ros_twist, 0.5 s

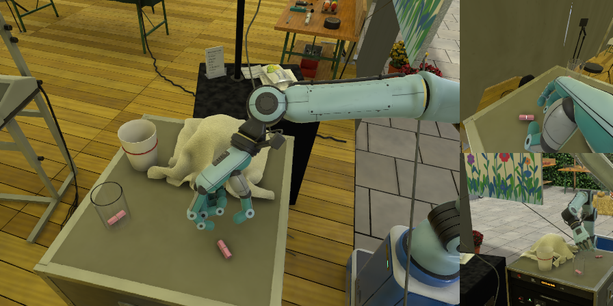R 875 362 45, -30 45 -84, 83 55 0, 23, tips 20 27 128, 20 84 130, 7 52 88, -12 48 79, -26 47 72. Camera 776 675 571, 20 -69 -69, -95 -31 3

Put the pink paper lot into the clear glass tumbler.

twist: {linear: {x: 0.007, y: 0.002, z: -0.010}, angular: {x: 0.00, y: 0.00, z: 0.00}}
gripper: {position: 0.023}
thumb: {thumb_x: 0.000, thumb_y: 0.000, thumb_z: 0.000}
index: {index_x: 0.000, index_y: 0.000, index_z: 0.000}
middle: {middle_x: 0.000, middle_y: 0.000, middle_z: 0.000}
ring: {ring_x: 0.000, ring_y: 0.000, ring_z: 0.000}
little: {little_x: 0.000, little_y: 0.000, little_z: 0.000}
